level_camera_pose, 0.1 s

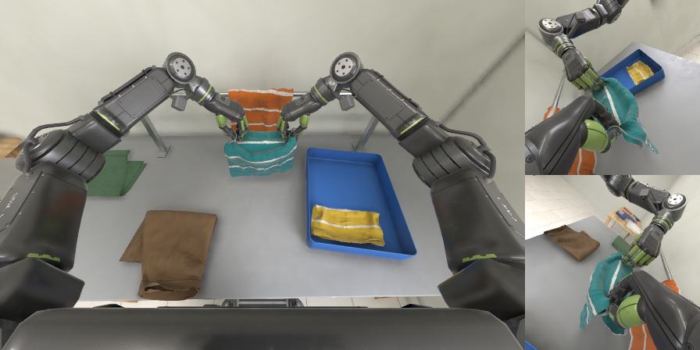R 89 376 441, -5 100 -2, -100 -5 -1, 0, tips 17 44 121, 21 59 125, 5 58 125, -13 53 122, -27 54 110. L -88 377 444, 5 100 -1, -100 5 0, 0, tips 16 -44 121, 20 -59 126, 4 -57 125, -13 -52 122, -28 -54 110. Base. Head 0 52. Camera 652, 0 79 61, 100 0 0
R522594360495600498400495499000t500500500i500500500m500500500r500500500l500500500 L478594361505600499400505500000t500500500i500500500m500500500r500500500l500500500 B500500500 E500500

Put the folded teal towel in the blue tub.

Rt501516493i500486495m500492496r500501500 L477594361505600499400505500000t502481491i500516494m501506497r500499500l500499500 B500493500
